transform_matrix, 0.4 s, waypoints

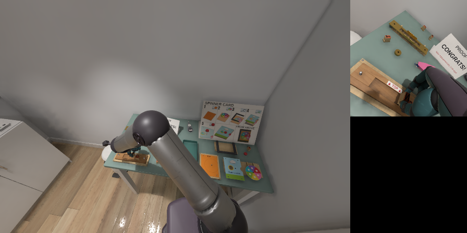R 443 411 73, -17 3 -98, 97 -18 -17, 7, tips 15 31 124, 16 61 126, 7 45 63, -10 43 56, -22 41 51. Base. Head -2 44. Camera 24 153 810, 72 -3 -70, -4 -100 0
matrix: 0.184 0.968 -0.172 0.443 0.983 -0.182 0.030 0.411 -0.002 -0.175 -0.985 0.073; gripper: 0.007; thumb: 0.015 0.031 0.124; index: 0.016 0.061 0.126; middle: 0.007 0.045 0.063; ring: -0.010 0.043 0.056; little: -0.022 0.041 0.051
base: 0.000 0.000 0.000
head: -0.039 0.770

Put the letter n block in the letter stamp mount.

matrix: 0.184 0.968 -0.170 0.442 0.983 -0.181 0.033 0.411 0.001 -0.173 -0.985 0.056; gripper: 0.000; thumb: 0.016 0.043 0.120; index: 0.018 0.049 0.122; middle: 0.007 0.044 0.063; little: -0.022 0.042 0.051
